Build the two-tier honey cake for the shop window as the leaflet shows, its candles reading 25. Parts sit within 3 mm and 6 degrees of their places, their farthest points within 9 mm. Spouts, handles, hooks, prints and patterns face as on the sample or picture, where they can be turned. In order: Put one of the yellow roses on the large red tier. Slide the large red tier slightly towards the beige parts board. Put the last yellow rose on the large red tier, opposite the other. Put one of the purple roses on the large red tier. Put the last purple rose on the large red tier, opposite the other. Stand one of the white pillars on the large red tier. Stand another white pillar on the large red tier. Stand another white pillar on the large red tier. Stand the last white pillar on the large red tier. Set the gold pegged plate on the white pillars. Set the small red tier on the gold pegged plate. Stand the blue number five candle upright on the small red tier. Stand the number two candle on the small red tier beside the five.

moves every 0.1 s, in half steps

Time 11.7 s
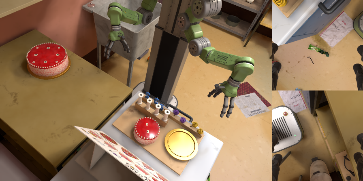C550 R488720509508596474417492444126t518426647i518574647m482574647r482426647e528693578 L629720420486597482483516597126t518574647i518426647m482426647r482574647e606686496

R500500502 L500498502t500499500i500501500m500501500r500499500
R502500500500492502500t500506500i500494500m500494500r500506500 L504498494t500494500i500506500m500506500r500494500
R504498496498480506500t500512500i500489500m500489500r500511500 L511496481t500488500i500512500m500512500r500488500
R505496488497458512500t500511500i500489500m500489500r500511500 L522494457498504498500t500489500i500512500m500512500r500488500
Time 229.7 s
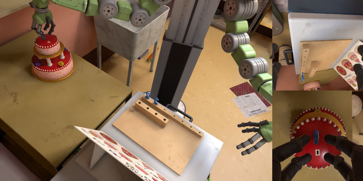C550 R390682497480597515561500579022t519481647i518519646m482518647r482481646e475640505 L639709365442581505457475413126t519574646i518426646m482426646r482574646e654664436

R511446485498500504500
R523442469496500508500
R541466442495500514500
R556502417491500518500
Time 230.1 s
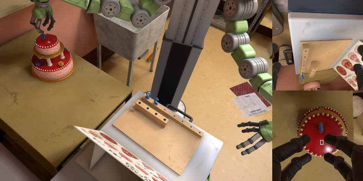C550 R394672490475596513561506579022t519481647i518519646m482519647r482481646e479639503 L639709365442581505457475413126t519574646i518426646m482426646r482574646e654664436

R568524405489500521500
R570526405487500519500
R572528411487500515500
R574530417485498513500
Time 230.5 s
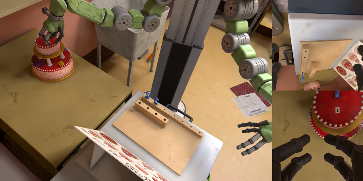C550 R408677470462592505559521578022t519481647i518519646m482519647r482481646e494653498 L639709365442581505457475413126t519574646i518426646m482426646r482574646e654664436

R577530421484498511500
R581530422482498509500
R583530424482496505500
R587532430482496503500
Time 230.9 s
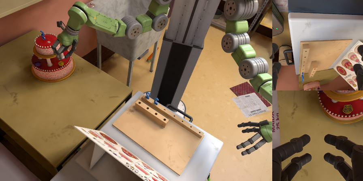C550 R424683453455589493556534576022t519481647i518519646m482519647r482481646e507664497 L639709365442581505457475413126t519574646i518426646m482426646r482574646e654664436

R589532436484496501500
R593532440484496497500
R596532446486496495500
R600532452486496491500
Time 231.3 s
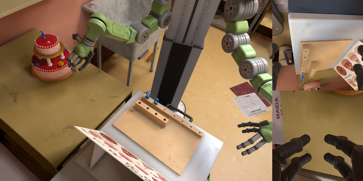C550 R443690440456588482554542573022t519481647i518519646m482519647r482481646e519673499 L639709365442581505457475413126t519574646i518426646m482426646r482574646e654664436

R602532457487496489500
R602532463489496486500
R605532469493494484500
R607532475495494482500
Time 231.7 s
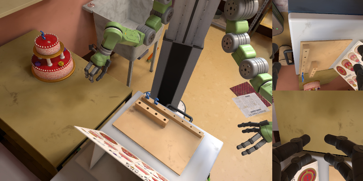C550 R465697431464590474556543571022t519481647i518519646m482519647r482481646e527677503 L639709365442581505457475413126t519574646i518426646m482426646r482574646e654664436

R609532481497496482500
R610532487499496480500
R610530493503496478500
R610530499507496478500
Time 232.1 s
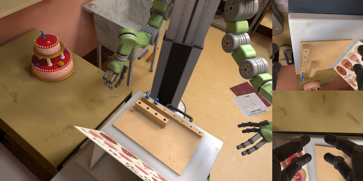C550 R489703428477593473559536573022t519481647i518519646m482519647r482481646e534680507 L640709365442581505457475413126t519574646i518426646m482426646r482574646e654664436

R610530505509498480500
R611530509511498479500
R611528513515498481500
R611526517517498481500
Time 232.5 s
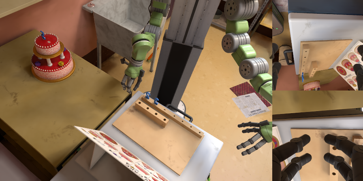C550 R513709430489598481562522576022t519481647i518519646m482519647r482481646e537680510 L640709365442581505457475413126t519574646i518426646m482426646r482574646e654664436

R609526521519498483500
R605528523521498485500
R593536522522500489500
R573546521518500493500e508498498
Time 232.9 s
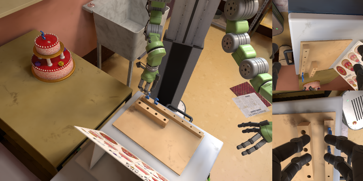C550 R535716434498600495562505578022t519481647i518519646m482519647r482481646e540679510 L640709365442581505457475413126t519574646i518426646m482426646r482574646e654664436

R543546514510500496500
R516538507504500498500
R502522504
hold
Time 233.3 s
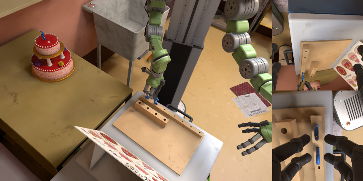C550 R541724436499600500563500578022t519481647i518519646m482519647r482481646e540681511 L640709365442581505457475413126t519574646i518426646m482426646r482574646e654664436

hold
hold
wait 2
R496498502
hold
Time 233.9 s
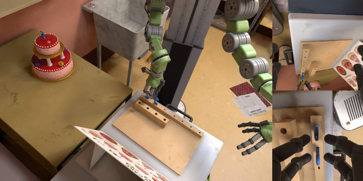C550 R541724436500600500562500578022t519481647i518519646m482519647r482481646e540681511 L640709365442581505457475413126t519574646i518426646m482426646r482574646e654664436

hold
R498500504
hold
R498500502t500502500i500498500m500498500r500502500
R498506502500498500500t500505498i500494498m500493498r500506498
R498512502t500502500i500499500m500498500r500502500
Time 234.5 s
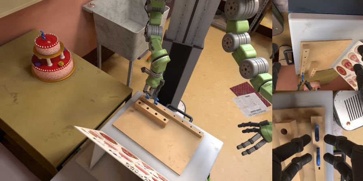C550 R540724436500600500562500578018t519483646i518517646m482517646r482483646e540681511 L640709365442581505457475413126t519574646i518426646m482426646r482574646e654664436

R500516502500496498500t500504500i500497500m500495500r500504500
R500516500i500498501
Rt500504500m500496500r500504500
Rt500504500i500496500m500495500r500504500
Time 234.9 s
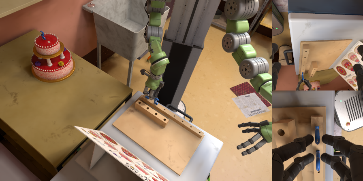C550 R540727436500600500561500579012t519487646i518515646m482512646r482486646e540683511 L640709365442581505457475413126t519574646i518426646m482426646r482574646e654664436

Rt500504500i500496500m500495500r500504500
Rt500504500i500496500m500495500r500504500
Rt500504500i500496500m500495500r500504500
Rt500499500i500501500m500496500r500504500
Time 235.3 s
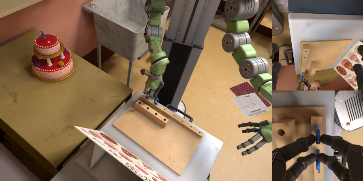C550 R540727436500600500561500579005t519491647i518512647m482507647r482491646e540682511 L640709365442581505457475413126t519574646i518426646m482426646r482574646e654664436

Rr500504500
R498498504t500502499i500497499m500498499r500501499
R498486504t500510496i500487495m500488494r500510495
R498474502t500516493i500478490m500479488r500519489
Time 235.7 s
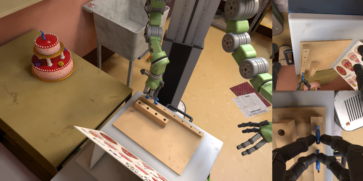C550 R540726436500600500561500579004t519491646i518511646m482505646r482492646e540682511 L640709365442581505457475413126t519574646i518426646m482426646r482574646e654664436

R500466502t500519491i500473486m500475485r500525486
R500468502i500474486
R498480502
R498492502r500523487
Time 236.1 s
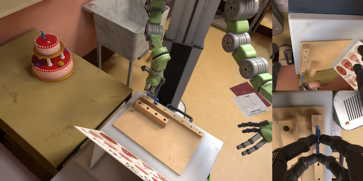C550 R541720436501600500561500579002t519493646i518510646m482504646r482494645e540679510 L640709365442581505457475413126t519574646i518426646m482426646r482574646e654664436

hold
hold
R488490499496500500500
R474480495492500500500
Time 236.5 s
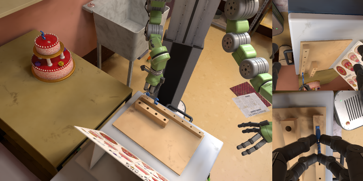C550 R539719435500600498561501579002t519493646i518510646m482504646r482494645e540679511 L640709365442581505457475413126t519574646i518426646m482426646r482574646e654664436

R454468490488500503500
R433460485484500505500
R413460480478500507500
R401464476476500509500
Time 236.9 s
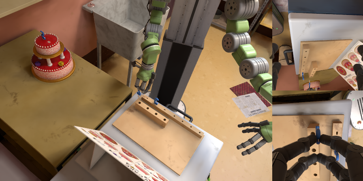C550 R527712432498599488561511579002t519493646i518510646m482504646r482494645e539678511 L640709365442581505457475413126t519574646i518426646m482426646r482574646e654664436

R395466479476500511500
R391466483479500513500
R389468487481500515500
R391468491483502517500
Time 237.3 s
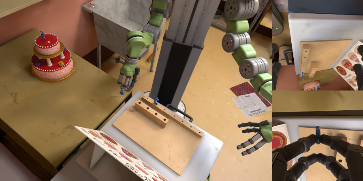C550 R502705426489595471558529576002t519493646i518510646m482504646r482494645e536680508 L640709365442581505457475413126t519574646i518426646m482426646r482574646e654664436

R392468497487502519500
R392466503489502519500
R392466509493502516500
R393466515497504516500
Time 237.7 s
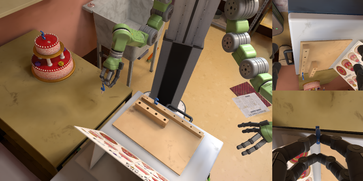C550 R479698426478591465555541572002t519493646i518510646m482504646r482494645e530679505 L640709365442581505457475413126t519574646i518426646m482426646r482574646e654664436

R393466521499504516500
R393464527503502514500
R397464535505502512500
R400464540506504510500
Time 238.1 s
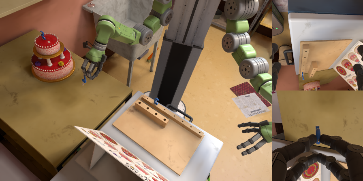C550 R459691431470590467553544572002t519493646i518510646m482504646r482494645e522675500 L639709365442581505457475413126t519574646i518426646m482426646r482574646e654664436

R402464546510504508500
R404462552512504503500e447452486 Le500502498
R407464560514504501500
R411464566516502497500
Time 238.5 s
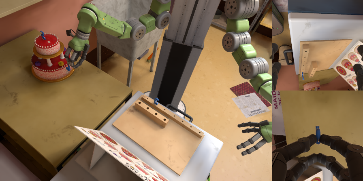C550 R437683443467592477554538575002t519493646i518510646m482504646r482494645e511666498 L639709365442581505457475413126t519574646i518426646m482426646r482574646e654664436

R415466570516502495500
R419464574516502493500
R423466579518502489500
R426466583517502485500
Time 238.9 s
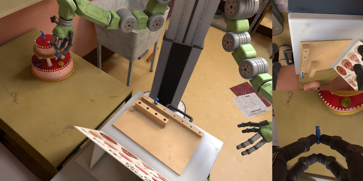C550 R420677458474596488557525578002t519493646i518510646m482504646r482494645e498654497 L639709365442581505457475413126t519574646i518426646m482426646r482574646e654664436

R428466587515502483500
R432468589515500481500
R436468591513500479500
R440472593513500477500e421428518 Le500500498
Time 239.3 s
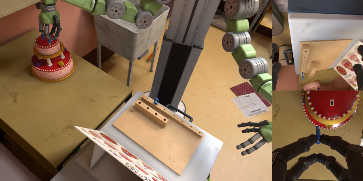C550 R406671477489599498560508580002t519493646i518510646m482504646r482494645e483637500 L639709365442581505457475413126t519574646i518426646m482426646r482574646e654664436

R450486586509500478500
R461502572507500482500e437470519
R478518545504500490500e464500510
R493526518502500496500e486518503
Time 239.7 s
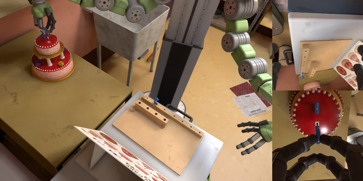C550 R398673489502600503560497580002t519493646i518510646m482504646r482494645e470630504 L639709366442581505457475413126t519574646i518426646m482426646r482574646e654665436

R500516504e498516498
R504504500e500512498 Le500494498
hold
hold
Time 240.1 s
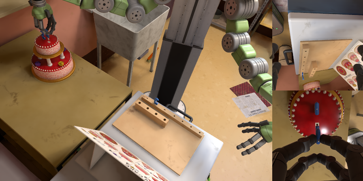C550 R398674489501600503560497580002t519493646i518510646m482504646r482494645e470632504 L639709365442581505457475413126t519574646i518426646m482426646r482574646e654664436

R500508506
R498514506
R500518504
R502514502
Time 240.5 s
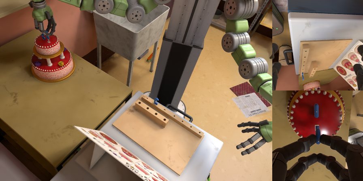C550 R398677490501600503560497580002t519493646i518510646m482504646r482494645e470634505 L639709365442581505457475413126t519574646i518426646m482426646r482574646e654664436

R504512502
R504508502
R504504502
hold
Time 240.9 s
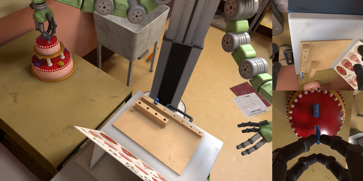C550 R398679490501600503560497580002t519493646i518510646m482504646r482494645e470636505 L639709365442581505457475413126t519574646i518426646m482426646r482574646e654664436

hold
hold
R500510502t499523486i500466479m500469478r500531480
R502520502t499524485i500464477m500467476r500533478
R502526504t500525485
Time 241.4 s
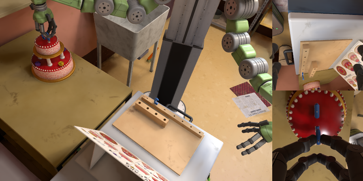C550 R398680490501600503560497580001t518493646i518510646m482503645r482494645e470637505 L639709365442581505457475413126t519574646i518426646m482426646r482574646e654664436

R502528504t500524486m500467476
R502526502
hold
hold
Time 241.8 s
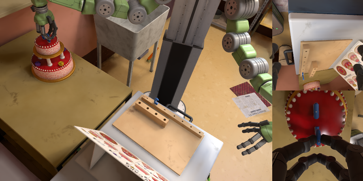C550 R398683490500600503560497580001t518494645i518511646m482503645r482494645e470640505 L640709365442581505457475413126t519574646i518426646m482426646r482574646e654664436

hold
R502504502t500518490i500471484m500474483r500526484
R502498502t500506497i500489496m500490495r500510496
R500498502t500499500i500500501m500501500r500499500
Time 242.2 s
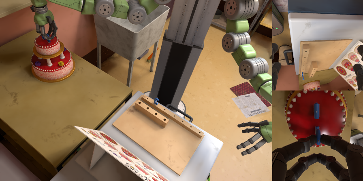C550 R398683490501600503560497580002t519493646i518511646m482504646r482494645e470639505 L639709365442581505457475413126t519574646i518426646m482426646r482574646e654664436

Rt500499500i500501500m500501500r500499500
R502494504t500499500i500502500m500501500r500498500
R504490504t500499501i500499500m500498501r500501501
R504484504i500499500r500503501
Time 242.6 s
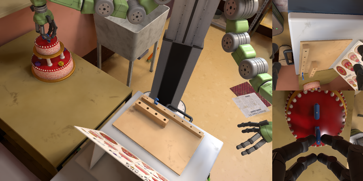C550 R398682490501600503560497580007t519490646i518513647m482506646r482491646e470638505 L639709365442581505457475413126t519574646i518426646m482426646r482574646e654664436

R506484504m500498500
Rt500506497i500491496m500491495r500508496
Rt500519490i500473486m500473484r500526485
R502498502t500528483i500461474m500460470r500539471
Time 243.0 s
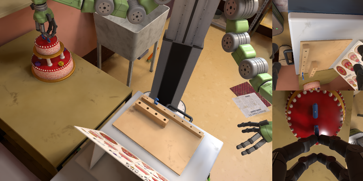C550 R398680490501600503560497580000t519495645i518506644m482504646r482493646e470637505 L639709365442581505457475413126t519574646i518426646m482426646r482574646e654664436

Rt500528481i500462471m500458465r500542466
Rt500527482i500463472m500459466r500541467
Rt500525483i500465474m500461468r500540469
Rt500520488i500471481m500467476r500533477
R502500502t500513492i500480488m500475484r500525485
R502506502t500507496i500489494m500484490r500516491
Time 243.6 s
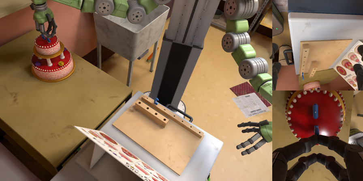C550 R398680490501600503560497580000t519495644i518505644m482503646r482493646e470637505 L639709365442581505457475413126t519574646i518426646m482426646r482574646e654664436

R504516502t500502499i500496499m500492496r500508496
R504524502t500501500i500498500m500493497r500507497
R504530502i500497499
R502534502
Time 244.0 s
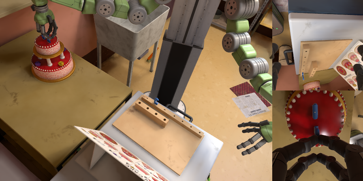C550 R398682490499600503560498580000t519496644i518507644m482504646r482492646e470639505 L640709365442581505457475413126t519574646i518426646m482426646r482574646e654664436

R502538500
R500538502
R500538502t500500501i500495499m500491496r500509496
hold
hold
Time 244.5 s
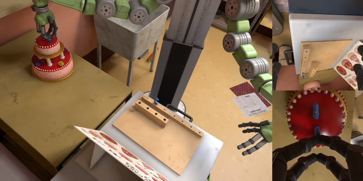C550 R398682490498600504560498580000t519497643i518508644m482504646r482492646e471641504 L640709365442581505458475413126t519574646i518426646m482426646r482574646e654664436

R502526504
R502516504r500508497
R500506502t500496502i500499501m500497498r500504498
R502498502t500489503i500506502m500507500r500495500
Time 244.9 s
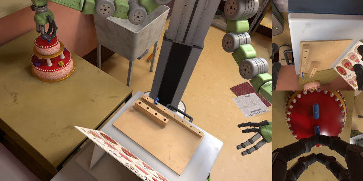C550 R398682490500600504560497580000t519496644i518507644m482505646r482492646e470639505 L639709365442581505457475413126t519574646i518426646m482426646r482574646e654664436

R502496504t500485503i500511502m500514500r500489500
Rt500486503i500513503m500514501
Ri500508501m500510501
Rt500498500
